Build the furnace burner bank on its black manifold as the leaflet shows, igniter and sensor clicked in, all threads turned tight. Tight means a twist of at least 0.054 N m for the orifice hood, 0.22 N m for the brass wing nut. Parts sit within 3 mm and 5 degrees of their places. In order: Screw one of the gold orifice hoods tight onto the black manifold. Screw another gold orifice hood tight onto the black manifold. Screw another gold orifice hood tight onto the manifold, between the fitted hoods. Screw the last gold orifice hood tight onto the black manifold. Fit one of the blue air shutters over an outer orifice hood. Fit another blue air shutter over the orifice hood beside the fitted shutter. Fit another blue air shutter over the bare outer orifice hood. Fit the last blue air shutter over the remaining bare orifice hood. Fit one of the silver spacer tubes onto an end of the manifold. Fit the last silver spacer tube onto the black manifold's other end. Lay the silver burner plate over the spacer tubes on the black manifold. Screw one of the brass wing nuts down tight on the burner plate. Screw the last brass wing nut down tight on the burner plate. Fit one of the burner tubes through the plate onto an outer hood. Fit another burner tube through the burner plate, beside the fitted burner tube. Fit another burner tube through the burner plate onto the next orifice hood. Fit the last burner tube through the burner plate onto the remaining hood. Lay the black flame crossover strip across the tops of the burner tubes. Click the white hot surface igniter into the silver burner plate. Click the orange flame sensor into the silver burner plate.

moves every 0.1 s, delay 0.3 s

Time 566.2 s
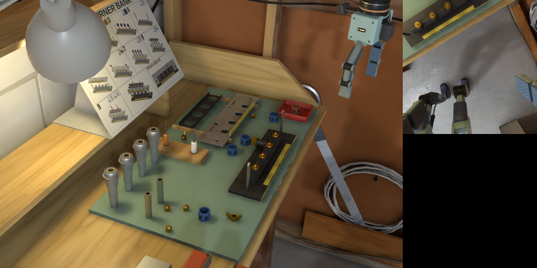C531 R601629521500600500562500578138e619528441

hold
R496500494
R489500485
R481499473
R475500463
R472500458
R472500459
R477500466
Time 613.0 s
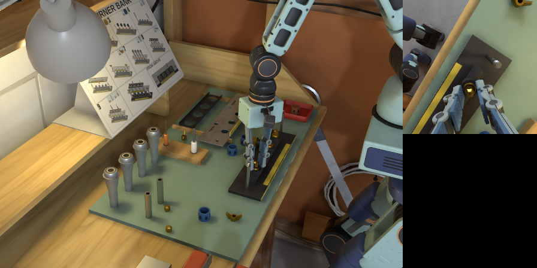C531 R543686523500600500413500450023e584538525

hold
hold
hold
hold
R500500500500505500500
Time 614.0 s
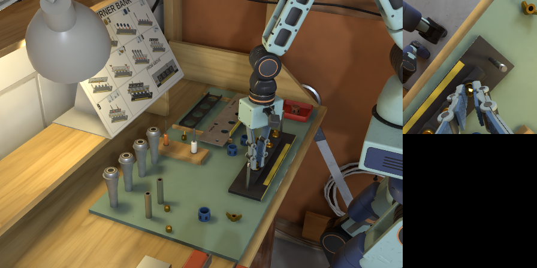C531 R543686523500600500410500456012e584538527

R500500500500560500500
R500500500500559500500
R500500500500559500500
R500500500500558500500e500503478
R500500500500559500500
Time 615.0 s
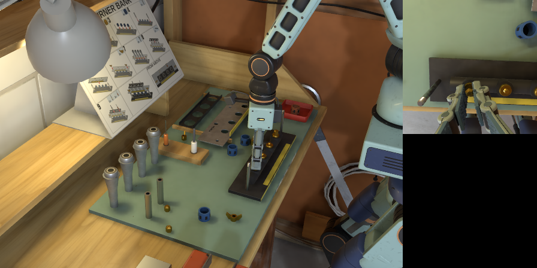C531 R543686523500600500522500598012e584539506

R500500500501559500500e500509473
R500500500501560500500
R500500501500559500500
R500500501500559500500e500513475
R500500501500559499500
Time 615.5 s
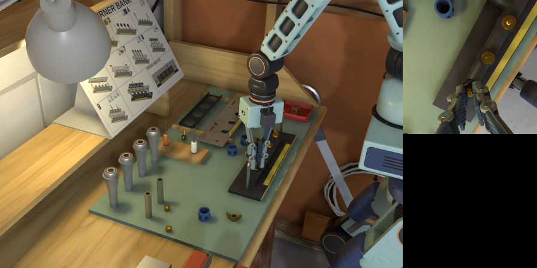C531 R543686523499600500597501523012e584543495

R500500500501559499500
R500500500501559500500
R500500500501560500500e500516475
R500499500500559500500
R500499500500560500500e500518478
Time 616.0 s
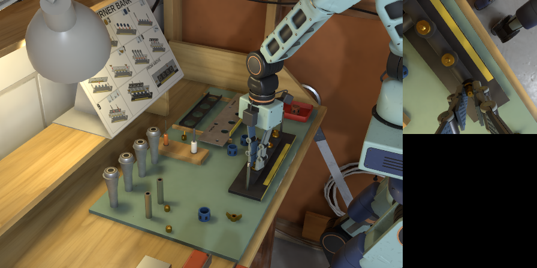C531 R543686523500600500563500423012e585550482

R500499500500560500500
R500499500501559499500
R500499500500554499500
R500499500500534500500e501510490
hold
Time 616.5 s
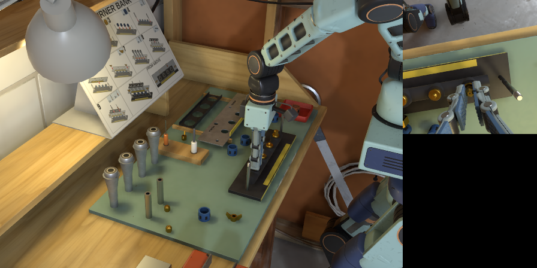C531 R543686523499600500457500410012e585558471

R500499500500502500500
hold
hold
hold
hold
hold
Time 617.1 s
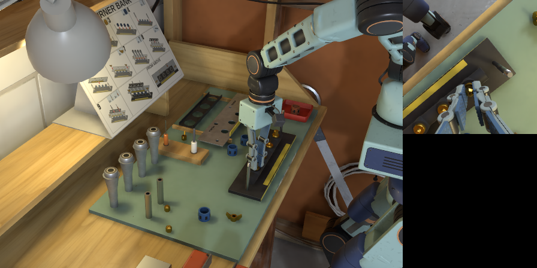C531 R543686523500600500425500434012e585563466

R500498500
hold
hold
R500498500500500500511
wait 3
R500501500500487500500
R500500500500463500500
R500500500500446500500e501485514
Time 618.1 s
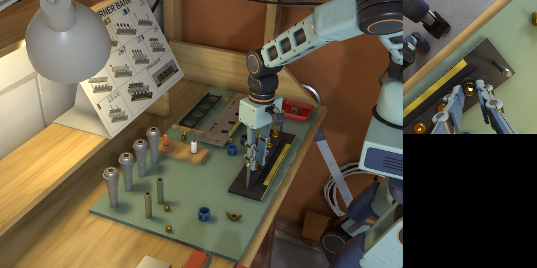C531 R543685523500600500425500434024e585563466

R500500500500441500500
R500500500500440500500
R500499500500440500500e501484519
R500500500500441500500
R501500499500441500500
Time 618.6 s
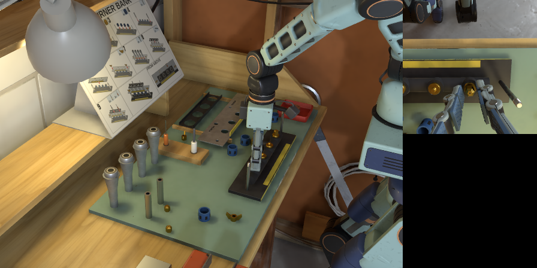C531 R543685523500600500496500400024e585557472

R500500500500441500500e500485522
R500500500500441500500
R500500500500440500500e500488522
R500499500499440500500
R500499500499440500500
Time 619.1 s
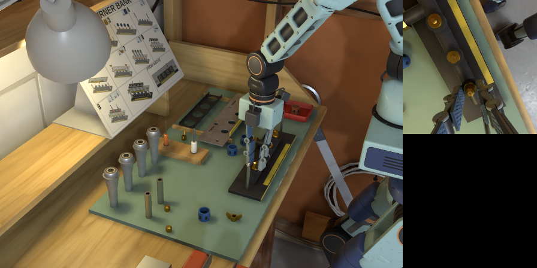C531 R543685523500600501588501453024e585548484

R500500500500442500500
R500500500500441500500
R500500500500441500500e501494519
R500500500500440500500
R501500500500441500500
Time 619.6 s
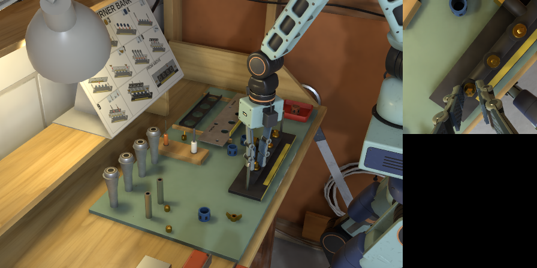C531 R543686523500600500581500559024e585542497

R500499500500441500500
R500500500500441500500
R500500500500441500500
R500500500500442500500
R500500500500441500500e500498515
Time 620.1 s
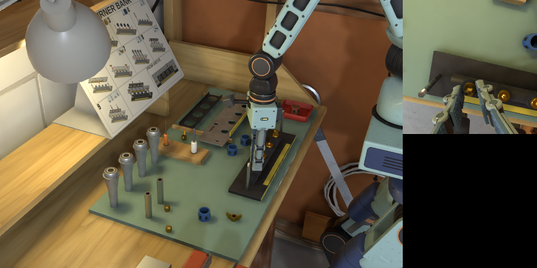C531 R543685523500600500481500598024e585539508

R500500500500441500500
R500500500500441500500
R500500500500440500500
R500500500500441500500
R500500500500441500500
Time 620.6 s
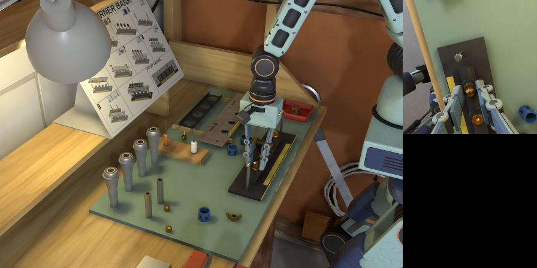C531 R544686523500600500404500527024e584538518

R500500500500455500500
R500500500500478500500
R500500500500495500476
R500500500500500500500
hold
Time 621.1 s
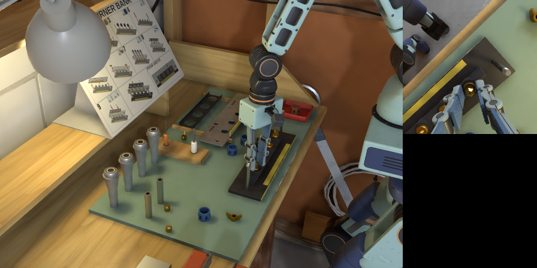C531 R543686523500600500423500436023e584538528

hold
hold
hold
R500500500500513500500
R500500500500535500500e500499487
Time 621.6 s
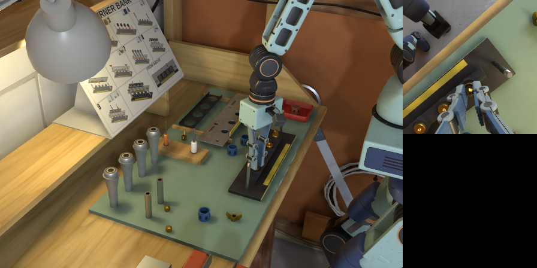C531 R544686523500600500424500435012e584538528

R500500500500551500500
R500500500500556500500
R500500500500556500500
R500500500500556500500
R500500500500556500500e500501480
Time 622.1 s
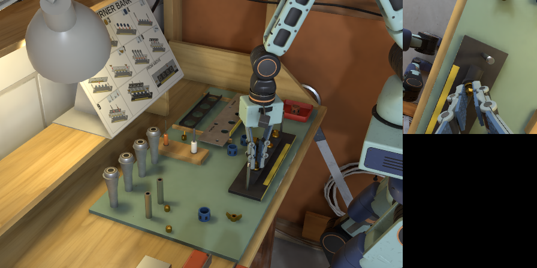C531 R543686523500600500401500485012e584538524

R500500500500556500500
R500500500500556500500
R500499500500556500500
R500499500500557500500
R500499500500557500500
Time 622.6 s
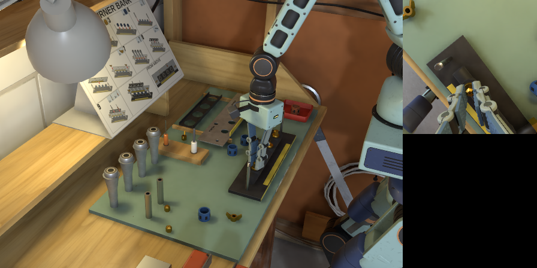C531 R543686523500600500439500579012e584538514

R500499500500556500500e499505477
R500499500500556500500
R500499500500557499500
R500499500500556499500
R500499500501556500500
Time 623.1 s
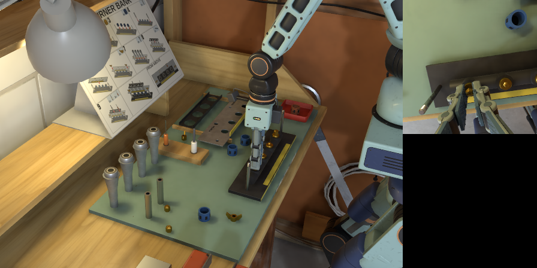C531 R543686523499600500540500592012e585540504

R500499500501556500500
R500499500500556500500e501511475
R500499500500556500500
R500499500501556500500
R500499500501557500500
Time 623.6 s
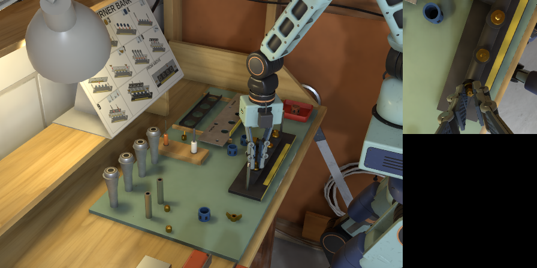C531 R543686523500600500600500509012e584544493

R500499500500556500500
R500499500500556500500e500515476
R500499500501556500500
R500499500501557500500
R500499500500556500500
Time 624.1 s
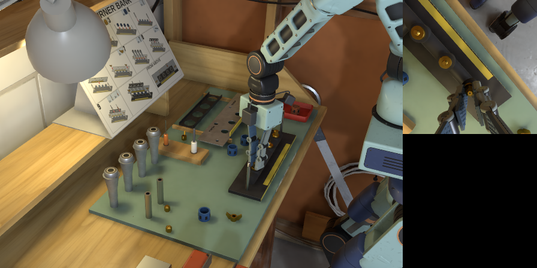C531 R543686523499600500557500418012e585550481

R500499500500557500500e500517481
R500499500500544500500
R500499500500522500500
hold
hold
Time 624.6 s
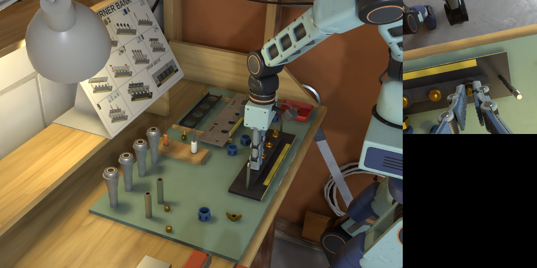C531 R543686523499600500458500409013e585559470

R500499500500500500510
hold
hold
hold
hold
